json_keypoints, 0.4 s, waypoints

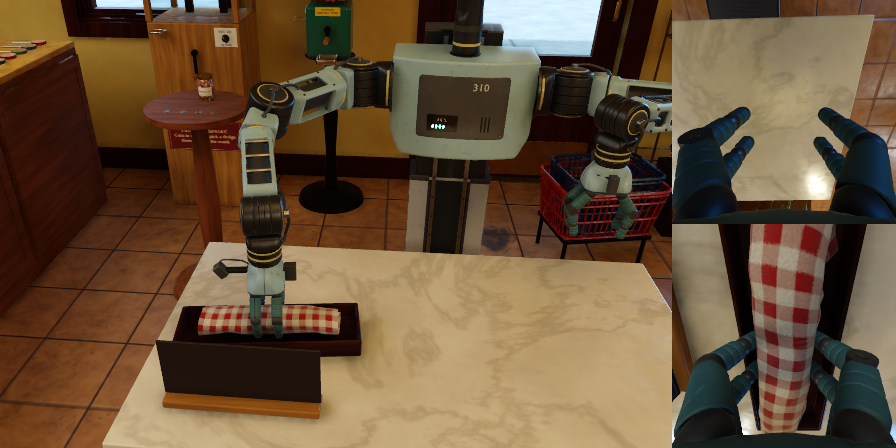R 588 -341 898, 0 0 -100, -99 -17 0, 46, tips 19 -30 132, 19 32 132, -19 31 132, -19 -31 132. L 372 256 1022, 0 0 -100, -1 100 0, 70, tips 19 43 131, 19 -43 131, -19 -43 131, -19 43 131. Base. Camera 1441 -95 1606, -86 -12 -50, -14 99 0
{"right": {"points": [588.3, -340.9, 1018.5, 620.7, -335.4, 898.5, 556.0, -346.6, 898.4], "thumb": [18.8, -29.6, 131.7], "index": [18.6, 32.3, 131.9], "middle": [-18.6, 30.6, 131.7], "ring": [-18.6, -31.0, 131.9]}, "left": {"points": [372.7, 256.3, 1141.7, 372.1, 301.2, 1021.7, 372.9, 211.1, 1021.8], "thumb": [18.5, 43.4, 131.2], "index": [18.6, -42.9, 131.0], "middle": [-18.6, -42.6, 131.0], "ring": [-18.6, 42.8, 131.0]}, "base": [0.0, 0.0, 0.000]}

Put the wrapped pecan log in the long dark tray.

{"right": {"points": [583.4, -341.9, 994.0, 608.7, -337.6, 874.0, 558.7, -346.2, 873.9], "thumb": [18.8, -25.1, 131.0], "index": [18.6, 24.7, 131.0], "middle": [-18.6, 24.2, 130.7], "ring": [-18.6, -25.0, 131.5]}, "left": {"points": [372.5, 256.5, 1141.8, 371.8, 301.6, 1021.7, 372.6, 211.0, 1021.9], "thumb": [18.5, 43.4, 130.7], "index": [18.6, -43.2, 131.0], "middle": [-18.6, -42.8, 130.9], "ring": [-18.6, 42.7, 130.8]}, "base": [0.0, 0.1, 0.000]}
